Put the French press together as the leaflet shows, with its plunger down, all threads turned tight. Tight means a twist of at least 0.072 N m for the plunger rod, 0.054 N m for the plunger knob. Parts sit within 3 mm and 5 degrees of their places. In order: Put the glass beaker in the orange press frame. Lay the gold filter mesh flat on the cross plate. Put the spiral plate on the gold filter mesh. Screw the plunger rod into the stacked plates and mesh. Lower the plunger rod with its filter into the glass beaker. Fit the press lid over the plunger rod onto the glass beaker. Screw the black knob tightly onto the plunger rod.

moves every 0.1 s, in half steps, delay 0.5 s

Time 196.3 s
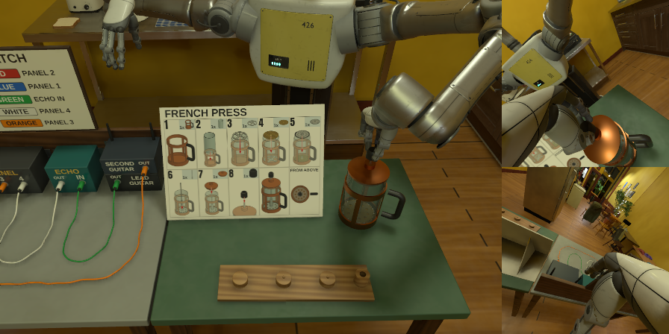C542 R412622504500600500470500404104t509490633i525612635m507613635r489613631e385615593 L568646425499600500475499403018t516466633i526434635m506430635r489453560e623573446

L500512503500588497500t495465485e484464515
L502512504501586499500t494465485e497478513
L501512501501580499500t504463483i497517493m500519492e511488512
L504512501500560500500t504463483e510494509
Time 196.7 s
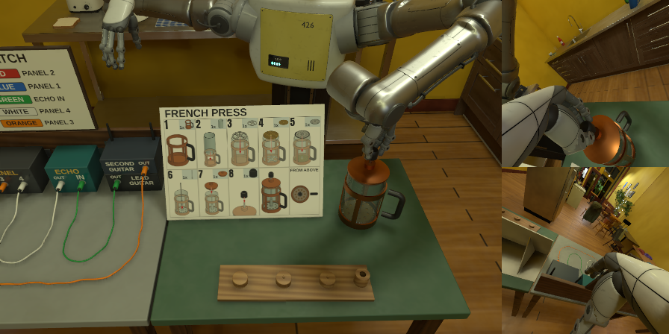C542 R412622504501600500470500404104t509490633i525612635m507613635r489613631e385615593 L567646425500600499413499450018t516466633i526434635m506430635r489453560e616569445

L503512503500532500500t504463483
Lt504463483i496516494
Lt504463483
L504512501t504463484
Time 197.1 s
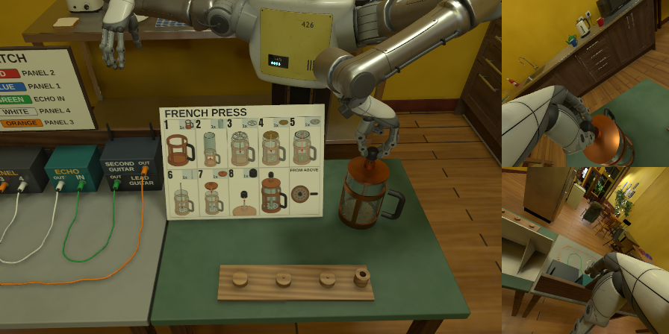C542 R412622504501600500470500404104t509490633i525612635m507613635r489613631e385615593 L567646425500600499400500508018t516466633i526434635m506430635r489453560e616563449

Lt504464484
Lt504464484
Lt504463484
Lt504463484
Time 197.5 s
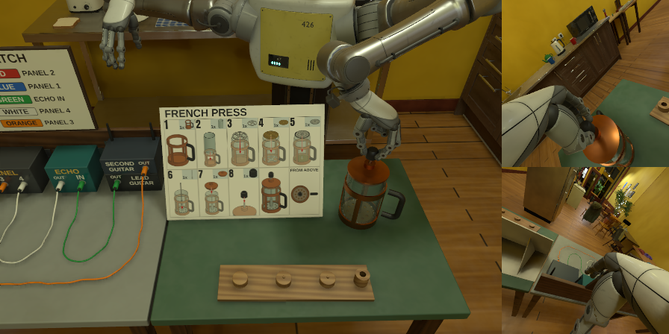C542 R412622504501600500470500404104t509490633i525612635m507613635r489613631e385615593 L567647425499600499404500527018t516466633i527434634m507430635r489453560e617562450

Lt504463484
Lt504464484
L504510501t502481493i498509497m500510496
L501502501t500500499i500501500m500501500
L501500501t500501500i500499500m500499500
L501500501
Lt500499500i500499500
Lt500500499i500499500m500499500
Lt499504500i500495500m500496500
Lt499506500i499494500m500495499r500502505
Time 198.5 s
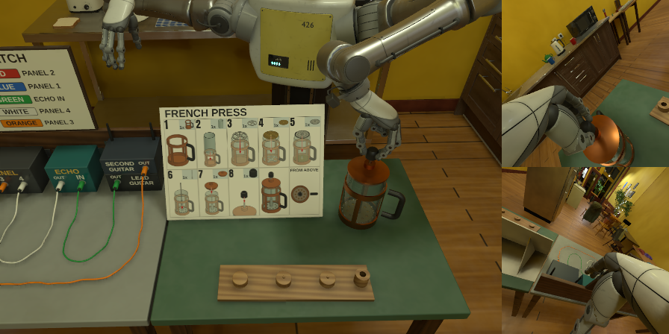C542 R412622504501600500470500404104t509490633i525612635m507613635r489613631e385615593 L567646425499600499404500528020t516467633i526433635m507429635r489453560e618562450

Lt499505501i499493500m500496500
Li499497500m500499500r500501506
Li500500501m500502501r500501506
Lm500503500
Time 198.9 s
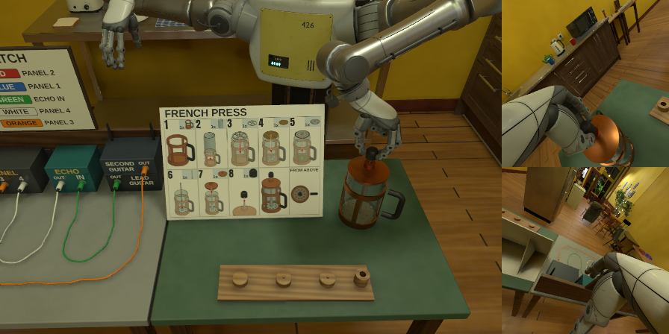C542 R412622504501600500470500404104t509490633i525612635m507613635r489613631e385615593 L566646425500600499404500528025t515469633i526430635m507426635r489453560e617562450

Li500501500r500502504
Lr500501502
hold
L504500501
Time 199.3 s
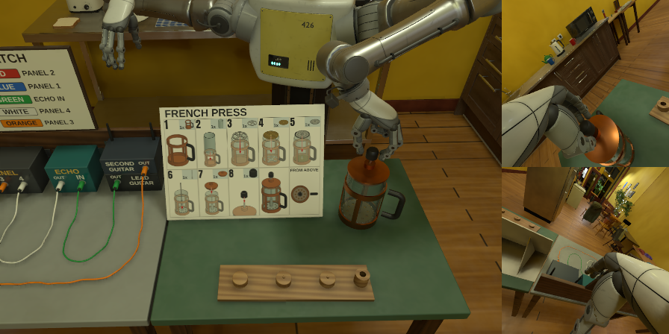C542 R412622504501600500470500404104t509490633i525612635m507613635r489613631e385615593 L566646425500600500404500528034t515474634i525424635m507423635r489455567e617562450

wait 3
L504496501i500499500m500499500
L506494502t500499500i500501500m500501500
L506494502t501495500i500504500m500505500
Lt501492500i500508500m500509500
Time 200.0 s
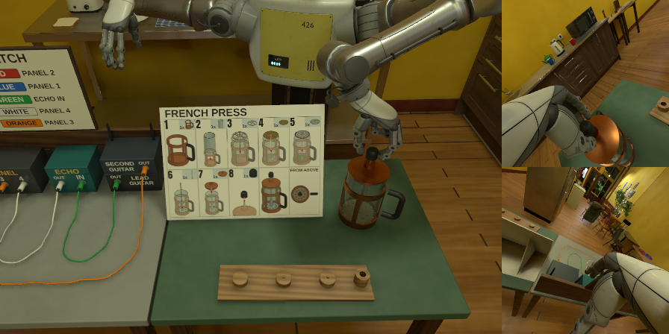C542 R412622504501600500470500404104t509490633i525612635m507613635r489613631e385615593 L567647425500600500404500528033t515474634i525425635m507425635r489457571e618562450

Lt502490500i500510500m500511500
Lt500498500i500499500m500500499
Lt501484495i499504498m500506496r500500498
Lt503470487i498511495m499512493r500500497
Lt504465484i498517494m499518492r500500497
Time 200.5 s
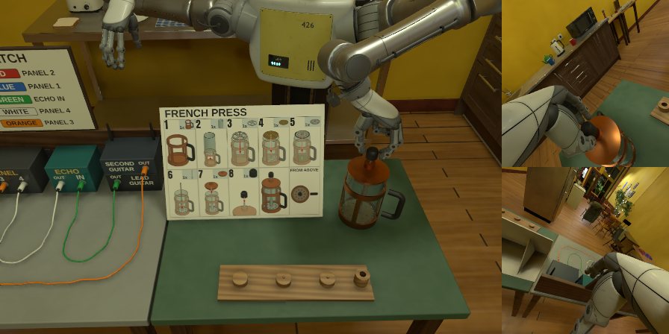C542 R412622504501600500470500404104t509490633i525612635m507613635r489613631e385615593 L567646425500600500404500528025t515470634i525429635m507429635r489457571e618561451

Lt502474490i498513496m499514494r500500497
Lt502477492m500515495r500500497
Lt502477492r500500497
L501498501500500500500t502476491r500499497
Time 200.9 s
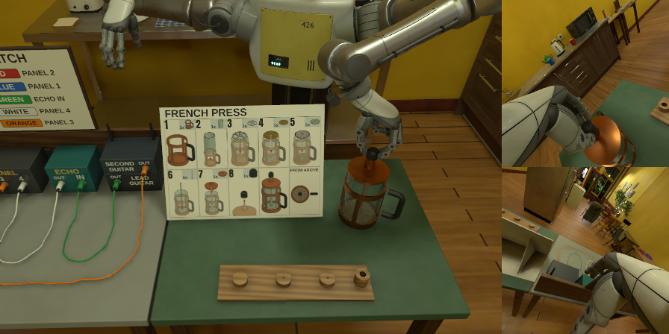C542 R412622504501600500470500404104t509490633i525612635m507613635r489613631e385615593 L567646425500600500404500528021t516467634i525431635m507430635r489457570e618561451

Lt502475491m500514494r500499497
L504498501500498500500t502475491r500499497
L504496501500490500500t502475491r500499497
L503494503500476500500t502475491
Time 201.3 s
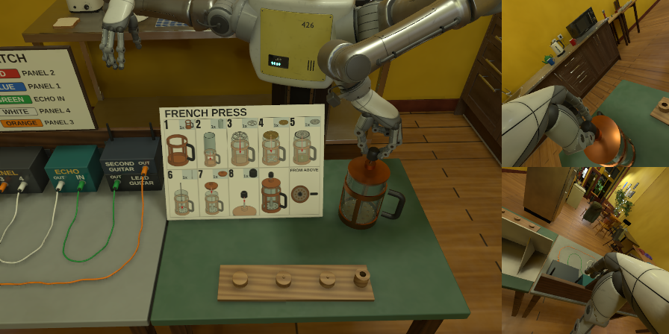C542 R412622504501600500470500404104t509490633i525612635m507613635r489613631e385615593 L567646425500600499404500528019t516466633i525431635m506430635r489456566e618561451

L501494501499438501500t501475491r500499498
L503496500499402501500t502473490i498513496m500515494r500499499e478518480
L504498498501384501500t502470488i498515495m499516493
L504500498501380501500t503466485i498516494m499518491
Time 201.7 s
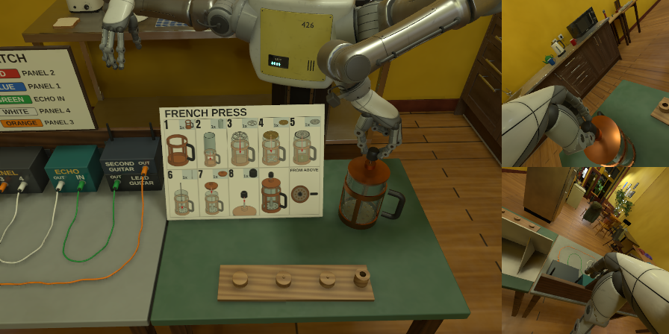C542 R412622504501600500470500404104t509490633i525612635m507613635r489613631e385615593 L567646425500600500404500527020t516467634i525432635m506431635r489455562e618561450

L506500500500380503500t503465484i497517494m499519491e518526492
L506498502499380501500t503465484i497517494
L504496504499380501500t503465485
L506498502500380503500t503465485e562518518
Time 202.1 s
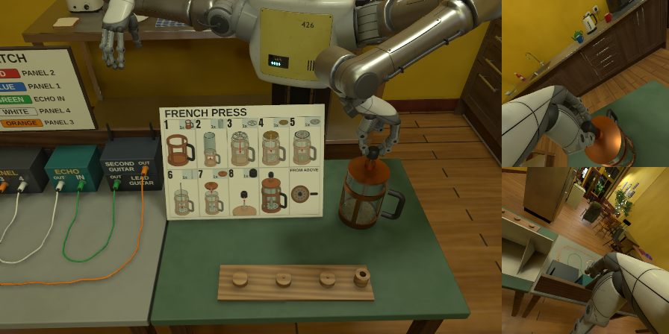C542 R412622504501600500470500404104t509490633i525612635m507613635r489613631e385615593 L567645425500600499403500476020t516467634i525432635m507431635r489454560e615564448

L506498502500380503500t503465484
L504498501500380503500t503465484e589522539
L504496504499380504500t503465484
L504496504497380503500t502465484
